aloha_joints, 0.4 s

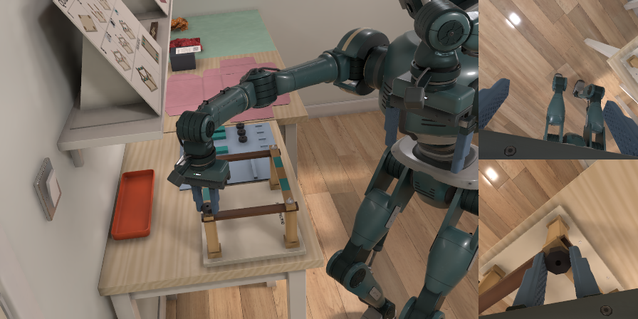R joints 89 16 -74 44 78 -100 -4, 627 -185 162, 0 0 -100, 50 -86 0, 27. L joints 144 34 -120 80 -49 102 -141, 449 214 398, 0 0 -100, 0 -100 0, 110. Torso joints 344. Base. Camera 1086 547 840, -51 -66 -55, -76 65 -8
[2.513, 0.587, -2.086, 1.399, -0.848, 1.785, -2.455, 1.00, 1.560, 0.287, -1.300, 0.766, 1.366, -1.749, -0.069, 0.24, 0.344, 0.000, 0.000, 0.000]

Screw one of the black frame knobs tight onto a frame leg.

[2.511, 0.588, -2.087, 1.401, -0.849, 1.782, -2.455, 1.00, 1.545, 0.285, -1.267, 0.765, 1.340, -1.757, 0.831, 0.00, 0.344, 0.000, 0.000, 0.000]
